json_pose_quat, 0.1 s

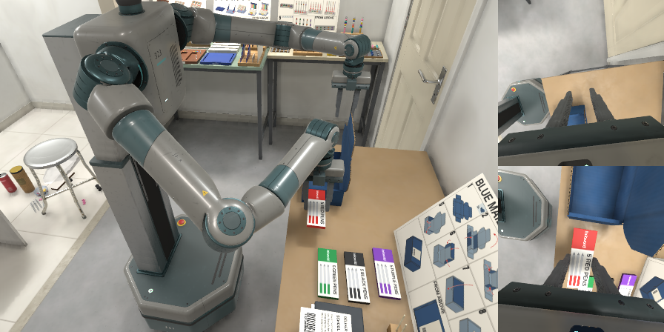R 595 -151 876, 5 0 -100, 100 0 5, 52. L 685 278 956, 0 4 -100, 100 0 0, 44. Base. Camera 540 -838 1590, -16 75 -64, 98 18 -4
{"right": {"position": [0.595, -0.151, 0.876], "rotation": [0.018, 0.706, 0.708, 0.016], "gripper": 0.052}, "left": {"position": [0.685, 0.278, 0.956], "rotation": [0.014, -0.708, -0.706, -0.014], "gripper": 0.044}, "base": [0.000, 0.000, 0.000]}

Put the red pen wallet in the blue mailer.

{"right": {"position": [0.598, -0.084, 0.878], "rotation": [0.017, 0.705, 0.708, 0.020], "gripper": 0.044}, "left": {"position": [0.685, 0.277, 0.956]}}
